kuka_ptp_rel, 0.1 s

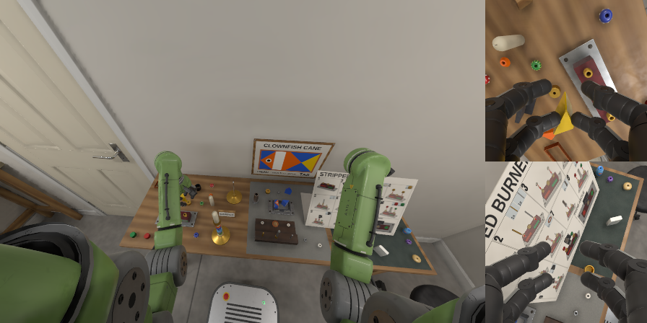R joints 12 -37 96 63 109 129 -92, 466 -379 303, 20 -47 -86, -92 -40 1, 28, tips 18 -23 147, 18 22 146, -18 23 146, -18 -23 146. L joints 17 -21 65 71 61 -150 16, 446 321 163, 2 2 -100, -88 47 0, 29, tips 18 22 147, 18 -22 147, -18 -13 144, -18 13 144. Torso joints 837. Base. Camera 113 17 832, 66 8 -75, 13 -99 0

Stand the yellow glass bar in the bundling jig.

R: PTP_REL {A1 -0.31, A2 -0.02, A3 0.10, A4 -0.08, A5 -0.29, A6 0.15, A7 0.10}
R: GRIP(28.8)
L: PTP_REL {A1 0.22, A2 0.25, A3 -0.22, A4 -0.11, A5 0.01, A6 0.09, A7 -0.26}
SET_base({forward -4.1, left -8.4, turn_left -2.41})
